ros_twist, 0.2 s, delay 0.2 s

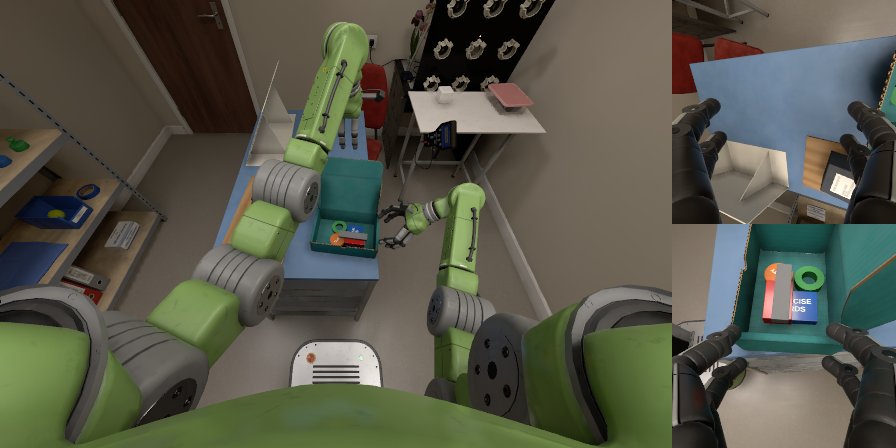R 491 -164 934, 6 68 -73, 100 -6 3, 80, tips 18 -48 147, 18 48 147, -18 47 146, -18 -48 147. L 734 -47 1160, 39 -12 -91, -91 11 -41, 120, tips 19 68 146, 18 -68 147, -18 -68 146, -18 68 147. Base. Head 0 57. Camera 104 -1 1577, 54 0 -84, 0 -100 0

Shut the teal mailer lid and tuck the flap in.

right_twist: {linear: {x: 0.002, y: -0.001, z: -0.001}, angular: {x: 0.00, y: 0.00, z: 0.00}}
right_gripper: {position: 0.080}
right_thumb: {thumb_x: 0.000, thumb_y: 0.000, thumb_z: 0.000}
right_index: {index_x: 0.000, index_y: 0.000, index_z: 0.000}
right_middle: {middle_x: 0.000, middle_y: 0.000, middle_z: 0.000}
right_ring: {ring_x: 0.000, ring_y: 0.000, ring_z: 0.000}
left_twist: {linear: {x: 0.002, y: 0.000, z: -0.002}, angular: {x: 0.00, y: 0.00, z: 0.00}}
left_gripper: {position: 0.120}
left_thumb: {thumb_x: 0.000, thumb_y: 0.000, thumb_z: 0.000}
left_index: {index_x: 0.000, index_y: 0.000, index_z: 0.000}
left_middle: {middle_x: 0.000, middle_y: 0.000, middle_z: 0.000}
left_ring: {ring_x: 0.000, ring_y: 0.000, ring_z: 0.000}
cmd_vel: {linear: {x: 0.000, y: 0.000}, angular: {z: 0.00}}
head: {pan: 0.00, tilt: 0.00}
